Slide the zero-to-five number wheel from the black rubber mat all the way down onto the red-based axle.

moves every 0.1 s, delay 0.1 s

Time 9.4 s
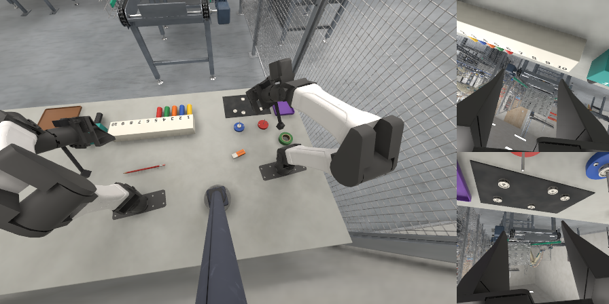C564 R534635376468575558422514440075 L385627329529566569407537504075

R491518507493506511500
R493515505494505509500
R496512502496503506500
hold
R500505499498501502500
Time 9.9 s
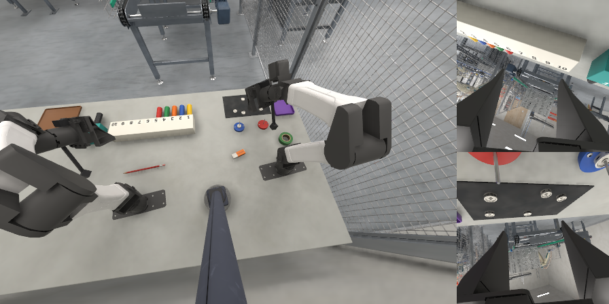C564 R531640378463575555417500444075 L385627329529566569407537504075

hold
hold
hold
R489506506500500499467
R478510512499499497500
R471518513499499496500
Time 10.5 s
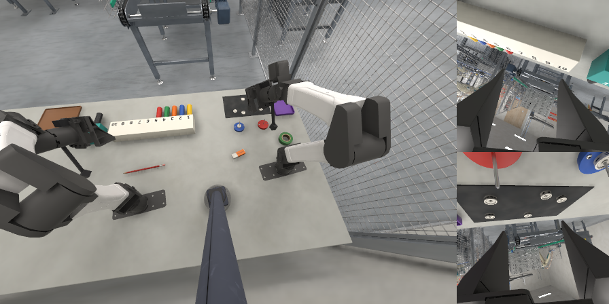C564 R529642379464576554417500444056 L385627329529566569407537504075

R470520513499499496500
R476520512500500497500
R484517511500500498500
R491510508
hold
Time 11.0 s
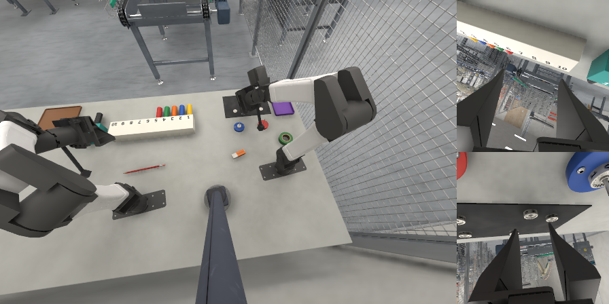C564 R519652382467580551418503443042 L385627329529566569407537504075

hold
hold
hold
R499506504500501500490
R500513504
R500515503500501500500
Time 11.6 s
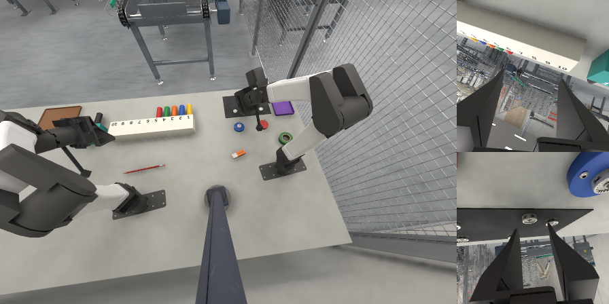C564 R519653383467580550418503443032 L385627329529566569407537504075

R501513501
R502510500499501499500
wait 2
R501503500499501500497
R501501501500501500500
R501500501
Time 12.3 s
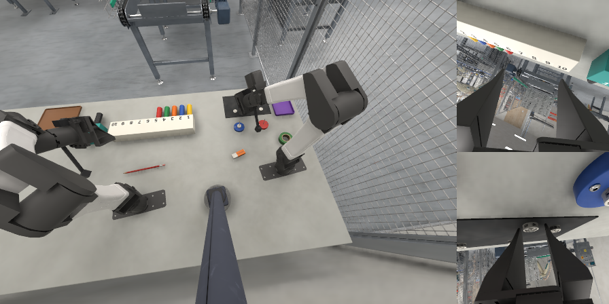C564 R518656384467580551418503443032 L385627329529566569407537504075

hold
R501501501500501500497
hold
R501500501500501500497
hold
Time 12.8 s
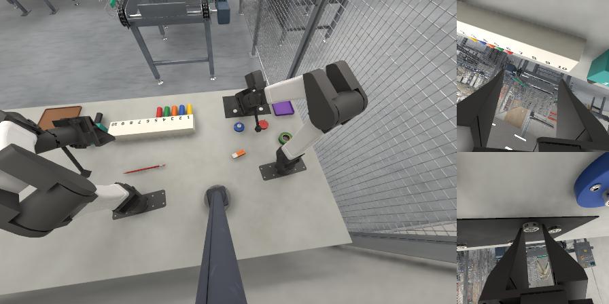C564 R518656384467580551418503443023 L385627329529566569407537504075

R501500501500501500497
hold
R500501501500500500497
hold
hold
R501488500500503500496
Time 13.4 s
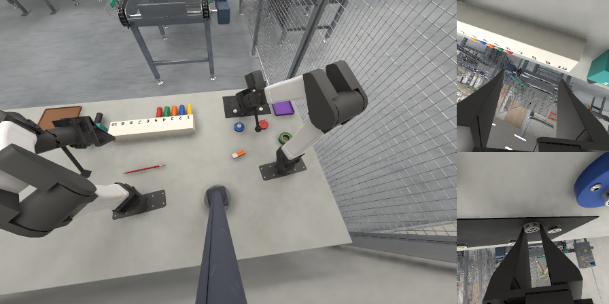C564 R518656384467580551418503443019 L385627329529566569407537504075

R503475498501505500500
R512463494502508501505
R521458489502509501500
R530466481500510501500
R538477474499511500500
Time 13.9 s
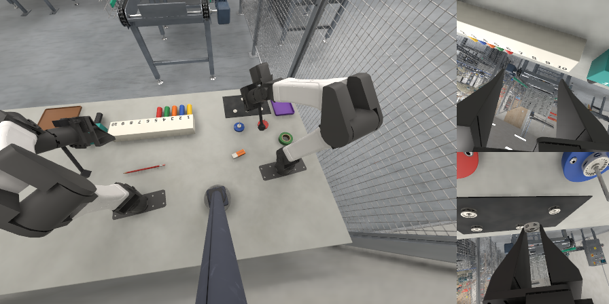C564 R526643379473580554412502453019 L385627329529566569407537504075

R539489470499510500500
R537498468498508500500
R531506472497506500500
R523509478497505500500
R513508485
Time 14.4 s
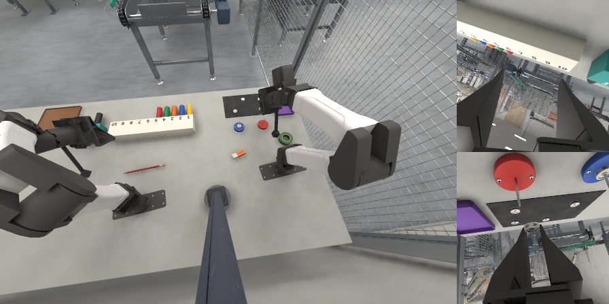C564 R541640368480579557406502465019 L385627329529566569407537504075

R506505491
hold
hold
R499502497499499500500
R498500500500499500500
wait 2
R500504498
R501507495501500500500
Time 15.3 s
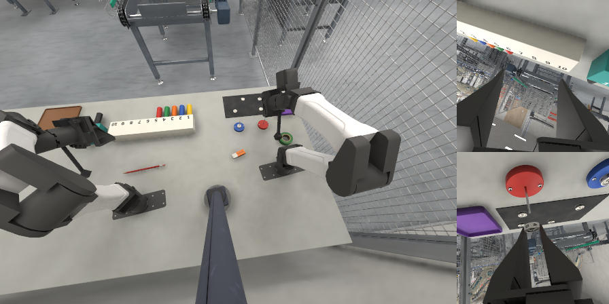C564 R542641367480580557406502466019 L385627329529566569407537504075

R501507495
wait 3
R499500500
R498500500500499500500
hold
R499500500
hold
hold
R499503499499500500500
R500506498497500499500
R500507498496499499500
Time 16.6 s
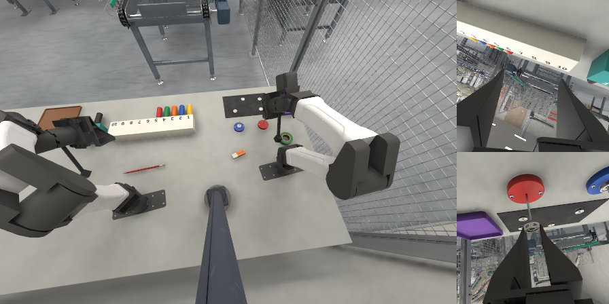C564 R542643365480580557406502465019 L385627329529566569407537504075

R500507498
R499503501
R498503503500500500500
R498503505
R498502506
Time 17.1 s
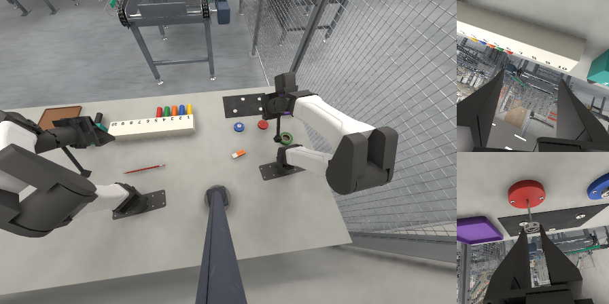C564 R542645365481582554406501465019 L385627329529566569407537504075

R498501506
R498501505
R499501502500500500500
R500503498498500499500
R500503497
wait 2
R500506499500500500500
R500509499503500501500
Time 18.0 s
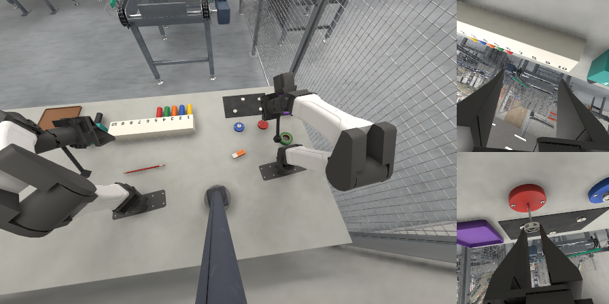C564 R542646365481583553406501465019 L385627329529566569407537504075

R500514499504500501500
R499518499504500501500
R500518499
R500516498500500500500
R500513498
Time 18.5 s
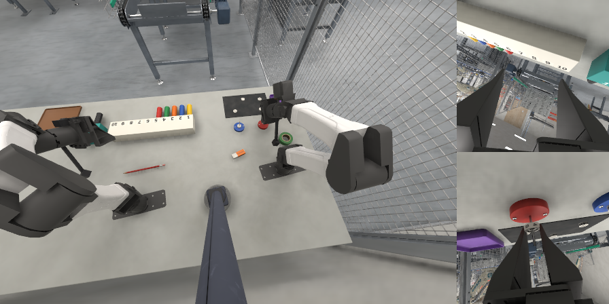C564 R542652365480580557406502465019 L385627329529566569407537504075

R500512498
hold
hold
hold
R500503498500500500511
R500501499
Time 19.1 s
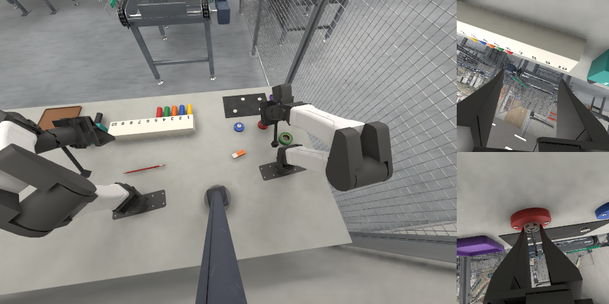C564 R542654365480580557406502465025 L385627329529566569407537504075

R500500499
R499499499
R500491498501499501500
R500480497502499501500
R501465494504499502500
R503460493504500502500
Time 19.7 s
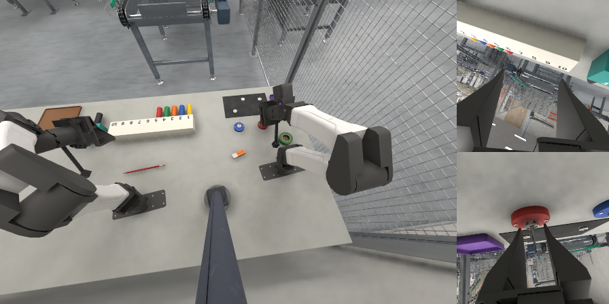C564 R543650364480579557406502465030 L385627329529566569407537504075

R503472494
R501488497
R500497498500499501500
hold
hold
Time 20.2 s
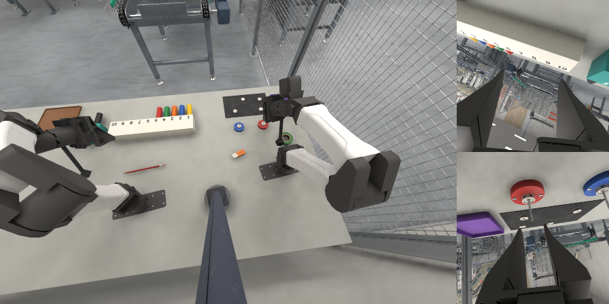C564 R544641362479577560406502465030 L385627329529566569407537504075

hold
hold
hold
hold
hold
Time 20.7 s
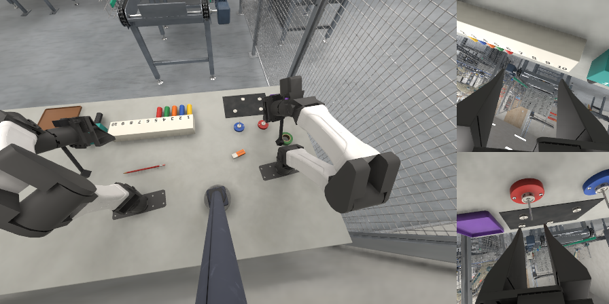C564 R544641362479577560406501465030 L385627329529566569407537504075

hold
hold
hold
hold
hold
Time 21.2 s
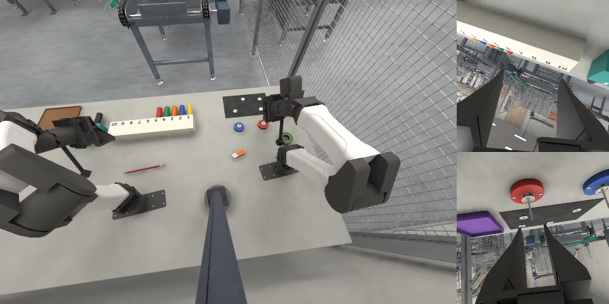C564 R544641362479577560406501465030 L385627329529566569407537504075

done
